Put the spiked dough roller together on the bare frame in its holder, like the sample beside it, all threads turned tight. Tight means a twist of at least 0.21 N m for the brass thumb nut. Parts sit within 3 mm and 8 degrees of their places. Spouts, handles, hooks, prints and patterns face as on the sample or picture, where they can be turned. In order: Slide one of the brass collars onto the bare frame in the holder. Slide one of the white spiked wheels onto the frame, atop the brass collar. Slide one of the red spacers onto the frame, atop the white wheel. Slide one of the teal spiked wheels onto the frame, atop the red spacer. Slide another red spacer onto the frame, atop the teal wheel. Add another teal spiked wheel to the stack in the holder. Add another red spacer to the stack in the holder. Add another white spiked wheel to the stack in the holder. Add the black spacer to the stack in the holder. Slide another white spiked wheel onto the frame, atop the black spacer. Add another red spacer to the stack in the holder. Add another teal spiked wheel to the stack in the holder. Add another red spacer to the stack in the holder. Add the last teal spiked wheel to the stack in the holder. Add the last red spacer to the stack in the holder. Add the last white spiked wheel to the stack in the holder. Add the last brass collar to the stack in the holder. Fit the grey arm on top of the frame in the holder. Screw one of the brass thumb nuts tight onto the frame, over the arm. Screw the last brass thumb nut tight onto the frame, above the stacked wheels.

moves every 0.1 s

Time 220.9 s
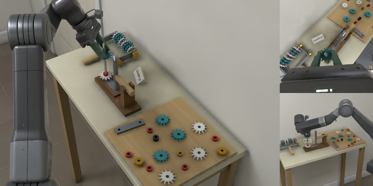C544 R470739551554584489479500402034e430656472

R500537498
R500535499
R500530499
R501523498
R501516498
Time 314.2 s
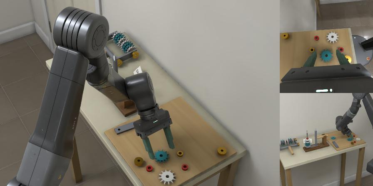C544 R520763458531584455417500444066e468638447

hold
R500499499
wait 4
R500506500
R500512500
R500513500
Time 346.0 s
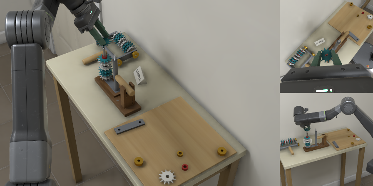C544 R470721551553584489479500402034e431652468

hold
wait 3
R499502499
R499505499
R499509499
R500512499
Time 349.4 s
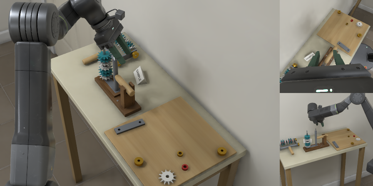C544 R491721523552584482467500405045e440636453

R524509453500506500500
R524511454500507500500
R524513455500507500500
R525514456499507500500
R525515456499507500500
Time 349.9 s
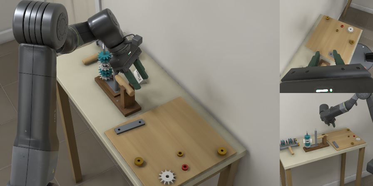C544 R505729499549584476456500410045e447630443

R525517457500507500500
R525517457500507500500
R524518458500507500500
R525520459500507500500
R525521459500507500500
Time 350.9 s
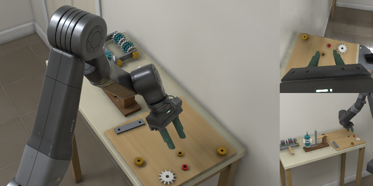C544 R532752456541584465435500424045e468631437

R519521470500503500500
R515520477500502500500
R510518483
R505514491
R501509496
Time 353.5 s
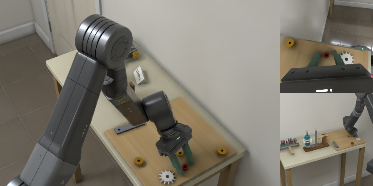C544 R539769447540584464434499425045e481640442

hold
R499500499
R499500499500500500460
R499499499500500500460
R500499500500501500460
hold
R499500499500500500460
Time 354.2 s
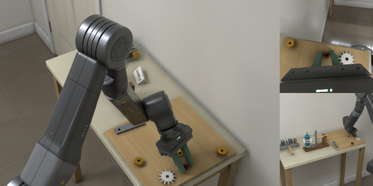C544 R539769447540584463433499426020e481640442

hold
R499498499
R499492501
R497485503
R492478511500499499500
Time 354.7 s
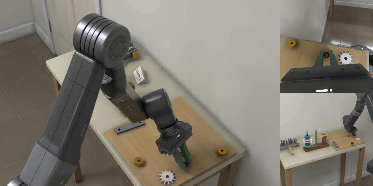C544 R538766448540584464433500426019e479638440

R486474520500498499500
R480472529500497500500
R477472534500496500500
R475473537500495500500
R474474538500495500500
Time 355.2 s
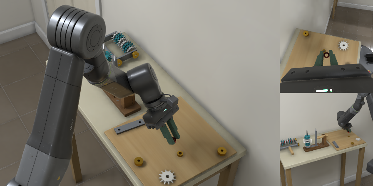C544 R528751464543584466438500421019e465631440

R474475539500494500500
R475475539500494500500
R474476539500494501500
R474476539500493501500
R474476539500493500500
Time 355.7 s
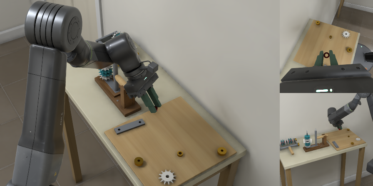C544 R513738486546584471448499414019e453629441

R474477538501493500500
R474477539501493500500
R474477539500493500500
R474478539500493500500
R474479540500493500500
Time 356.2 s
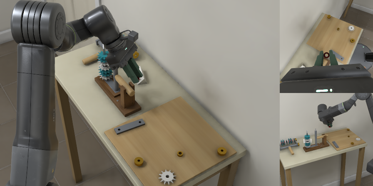C544 R499726507550584478460500408019e445631445

R474479540500493500500
R474480540501493500500
R473482540501493500500
R473483541500494500500
R473487542500495500500
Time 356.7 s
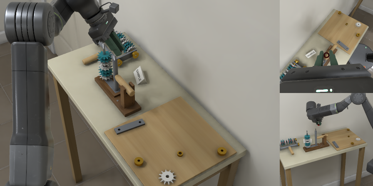C544 R483715530552584484472500404019e437637454

R473491541500495500500
R475498537501495500500
R479506532501496500500
R485513522
R491517514500499500500
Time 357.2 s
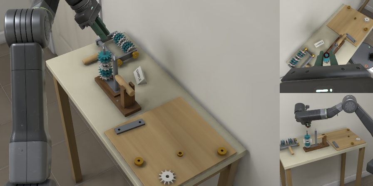C544 R471717549553584488479500402019e431650467

R496514506
R499510500
R500504498
R500502498
hold
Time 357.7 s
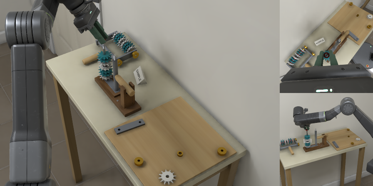C544 R469722551553584488479500402019e430652469

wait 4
R501498498
hold
hold
R501499498
hold
hold
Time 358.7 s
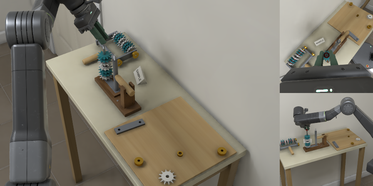C544 R470722551553584488479500402019e431652469

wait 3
R500502498
R500505498
R500508499
R500510499
R500512498
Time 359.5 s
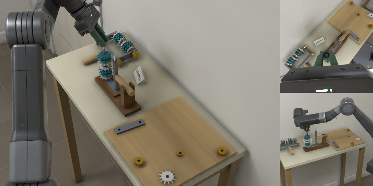C544 R470725551553584488479499402019e430653469

R500513498
R500515499
R500517499
R500514498
R500509498
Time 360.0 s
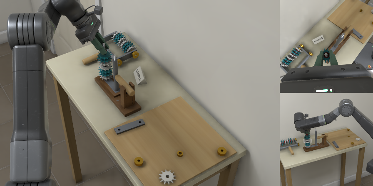C544 R470734551553584488479499402019e430655471

R500504499
hold
hold
hold
R501499498501500500540
R501499498501500500540
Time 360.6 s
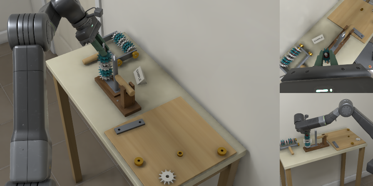C544 R470735551553584489479500402019e430655471

R500499498500500500540
R500499499500500500535
hold
hold
hold
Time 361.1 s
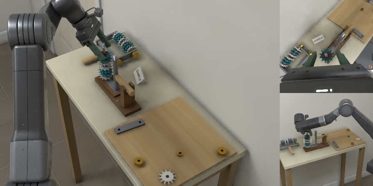C544 R470735551553584489479500402066e430655471

hold
R499495498
R498489498
R500482495
R505476489
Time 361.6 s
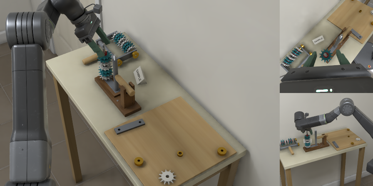C544 R470730550553584489479500402066e430654470

R513473480500502500500
R521475470500505500500
R526481462500507500500
R527490456500509500500
R525499453500510500500
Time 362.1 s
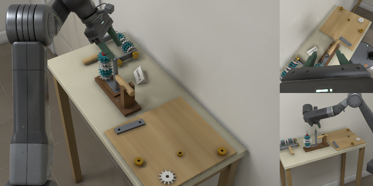C544 R482721531552584483468500405066e436641458

R523506451500511500500
R521511451500511500500
R520514451499512500500
R519516452499513500500
R519518452500514500500
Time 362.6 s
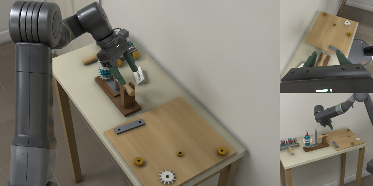C544 R494728506546584471447500415066e443632448

R519518452500514500500
R519518452500513500500
R518517453500513500500
R518517453500514500500
R519518453500514500500
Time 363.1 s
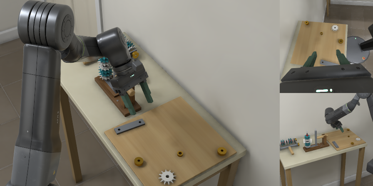C544 R504739480537584460427500431066e450629442

R520519453500513500500
R519518453500512500500
R519518454500511500500
R519519455500511500500
R519520455500510500500
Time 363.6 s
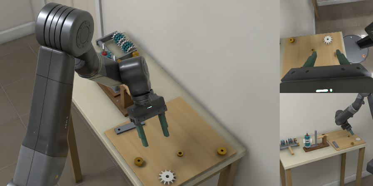C544 R515749456527584453414500449066e461629438

R518519457500509500500
R516519460500507500500
R514519467500505500500
R510518475500504499500
R506515484
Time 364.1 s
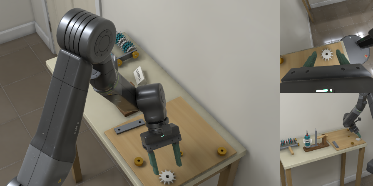C544 R523760438522584450409500459066e472632437

R502511493
R500507497
R500504499
hold
hold
hold
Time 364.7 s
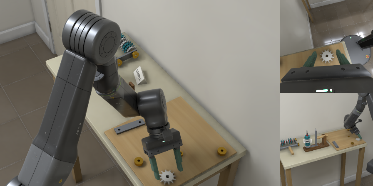C544 R524763437523584451409500459066e475634438

hold
hold
R498500500
hold
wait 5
R499506500
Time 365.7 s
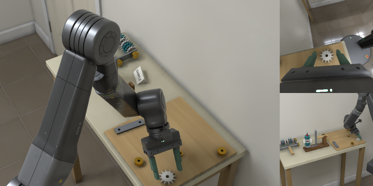C544 R524763437523584451409500459066e475634439

R500512501
R500513500
R499511499
R499506499
hold
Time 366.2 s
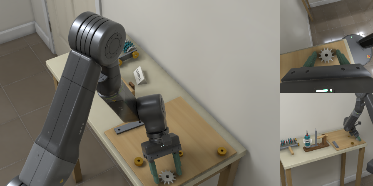C544 R524769437523584451409500459066e477638442

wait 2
R499499500500500500460
R499499499500500500460
R500499499500500500460
R500500499500500500460
R499500500500500500460
hold
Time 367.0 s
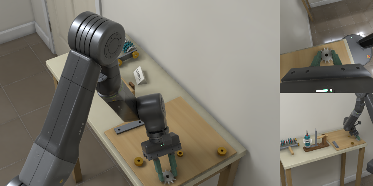C544 R524768438523584450409500459035e477638442

R499497500
R499491500
R496482506
R491475516500498500500
R486472527500495500500
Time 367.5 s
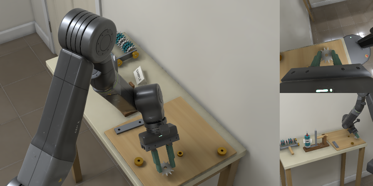C544 R521760443524584451410500457035e472634440

R483472536500493500500
R481472540500492500500
R480473541500491500500
R480474541500490500500
R480476541500490500500
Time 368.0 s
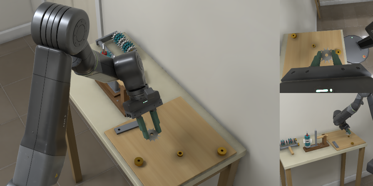C544 R511746465532584455418500442035e458629440

R480476542500489500500
R480476542500488501500
R480476542500488501500
R480476542500487500500
R480477543500487500500
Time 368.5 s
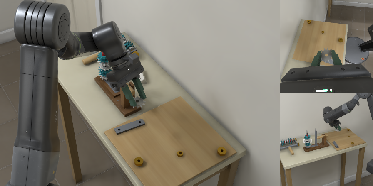C544 R499733489541584463434499425035e448629442

R480477543501487500500
R481477543501487500500
R480478543500487500500
R480479543500487500500
R480479544500488500500
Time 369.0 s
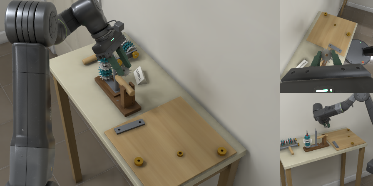C544 R488721513548584475454499411035e441632447

R479480544501488500500
R479482545501488500500
R479484545500490500500
R479488545500491500500
R479495543501491500500
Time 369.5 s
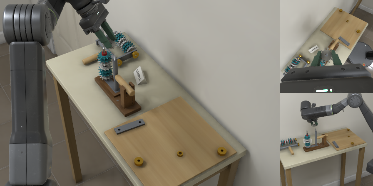C544 R476713539552584484472499404035e435640458

R481502538501493500500
R485510530501495500500
R490516520500496500500
R494515510
R498512503
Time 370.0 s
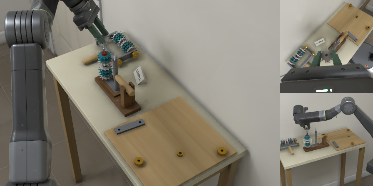C544 R469719551553584488480499402035e430651468

R500507500501500500500
R501503499
hold
R500500498
hold
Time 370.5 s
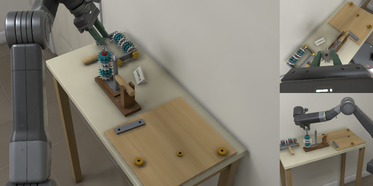C544 R469721551553584489480500402035e430652469

hold
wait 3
R501498497
hold
hold
R501499499
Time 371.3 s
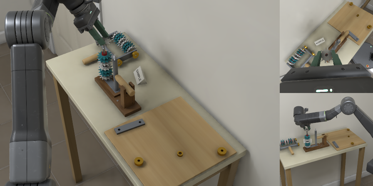C544 R470721551553584489480500402034e430652468

hold
hold
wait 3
R500501498
R500504498
R500507499
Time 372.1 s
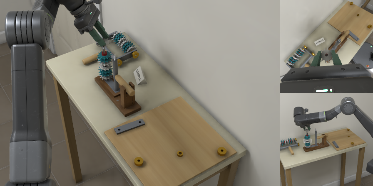C544 R470723551553584489480500402034e430652468

R500509499
R500511498
R500512498
R500513498
R500514499
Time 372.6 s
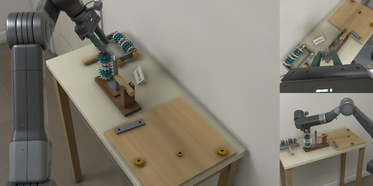C544 R470729551553584489480500402034e430653470

R500512499
R500508498
hold
hold
R500499499
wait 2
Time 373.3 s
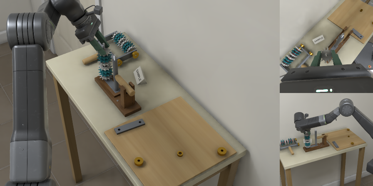C544 R470733551553584489480500402034e430655471

R501499498500500500511
hold
R500499499
R500499499
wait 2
R500498498
R499492498
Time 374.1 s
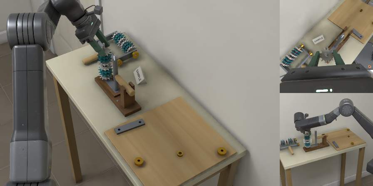C544 R470733551553584489480500402045e430655471

R498485497
R502478492
R509475485
R520477476500502500500
R528481468500503500500
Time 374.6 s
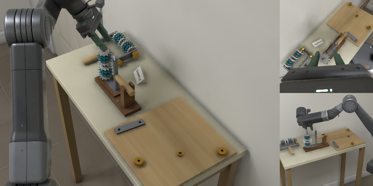C544 R473722545553584488479500402045e432647464

R532489461500504500500
R532497458500504500500
R532504457500505500500
R532509457500506500500
R531512457500506500500
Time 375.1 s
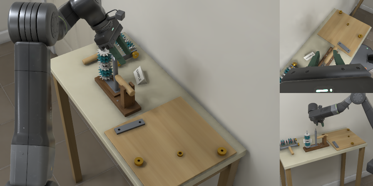C544 R491722524552584484470500405045e441635452

R530514457500506500500
R529515458500506500500
R529517458500506500500
R528518458500506500500
R528519458500506500500
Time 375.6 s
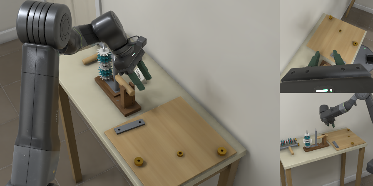C544 R508731501550584478460500409045e449630444

R528519458500506500500
R527520459499506500500
R526522459499506500500
R526523460500505499500
R526524460500505499500
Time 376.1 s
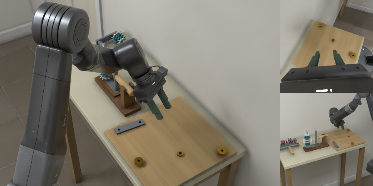C544 R523743479547584473450500413045e459630441

R525525461500505500500
R523526465500504500500
R519525470500503500500
R513523477
R509521484500501500500
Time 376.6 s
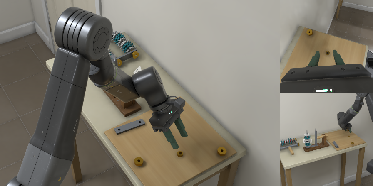C544 R535757462545584469444499417045e471635441

R504516492
R501511497
R499505499
R500502500
hold
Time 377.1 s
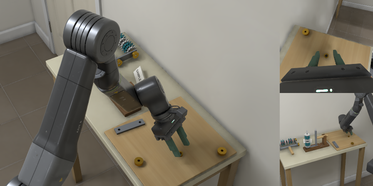C544 R536763460545584469444499417045e474638443

hold
hold
hold
hold
R499499500
R498499500
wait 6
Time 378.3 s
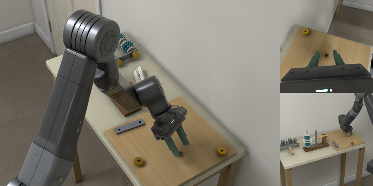C544 R536763461545584469444499417045e474638444

R500506500
R500513500
R500514500
R500511499
R500506499
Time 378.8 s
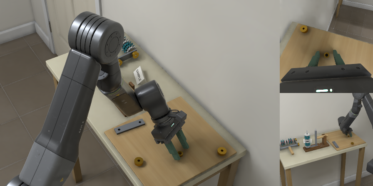C544 R536768461545584469444499417045e477641447

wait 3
R499499499500500500460
R499499499500500500460
R499499500501500500460
hold
hold
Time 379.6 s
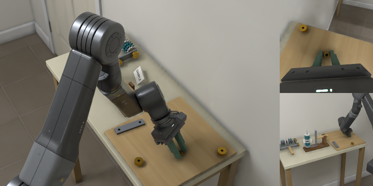C544 R536769461545584470444500417018e477641447

R500500499500500499473
hold
hold
R499496499
R498489500
